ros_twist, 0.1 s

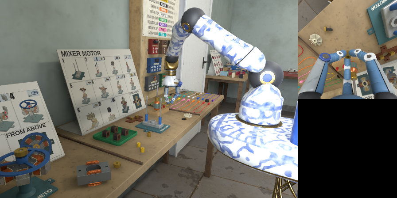R 520 -207 106, 0 -1 -100, 88 47 0, 10, tips 0 -11 146, 11 7 146, -13 7 146. Base. Camera 44 875 412, 48 -84 -25, -87 -50 3

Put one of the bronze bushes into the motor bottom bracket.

twist: {linear: {x: 0.017, y: 0.208, z: 0.110}, angular: {x: 0.00, y: 0.02, z: 0.03}}
gripper: {position: 0.000}
thumb: {thumb_x: 0.000, thumb_y: 0.000, thumb_z: 0.000}
index: {index_x: 0.000, index_y: 0.000, index_z: 0.000}
middle: {middle_x: 0.000, middle_y: 0.000, middle_z: 0.000}
cmd_vel: {linear: {x: 0.000, y: 0.000}, angular: {z: 0.00}}
